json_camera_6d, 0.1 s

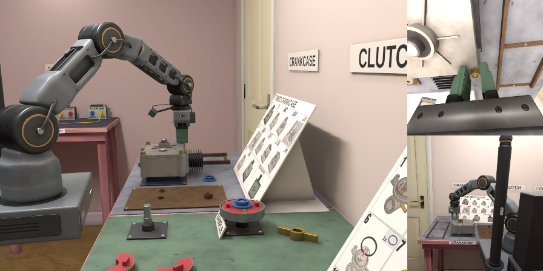R -76 12 1356, 2 98 18, -12 -17 98, 20. Base. Camera 354, -2 -98 -17
{"arm": {"position": [-0.076, 0.012, 1.356], "rotation": [-0.992, 0.040, -0.119, -0.124, -0.173, 0.977], "gripper": 0.020}, "base": [0.000, 0.000, 0.000]}

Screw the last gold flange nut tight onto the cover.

{"arm": {"position": [-0.076, 0.013, 1.356], "rotation": [-0.992, 0.041, -0.123, -0.128, -0.172, 0.977], "gripper": 0.007}, "base": [0.000, 0.000, 0.000]}
